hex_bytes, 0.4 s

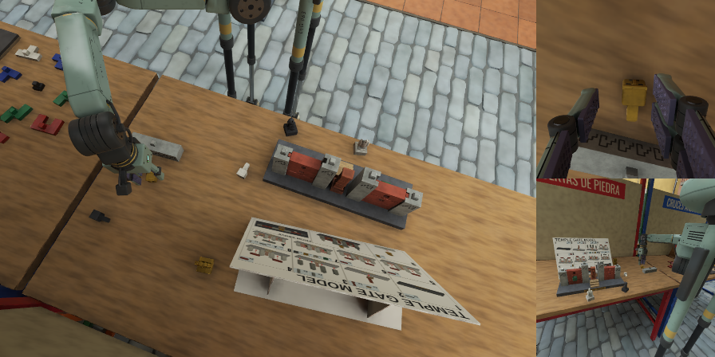R -283 702 278, 1 100 7, -100 1 -3, 46. Base. Camera 761, 4 93 36, 100 -5 0

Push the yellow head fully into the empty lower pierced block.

80D8438167F87F28469E0800800800
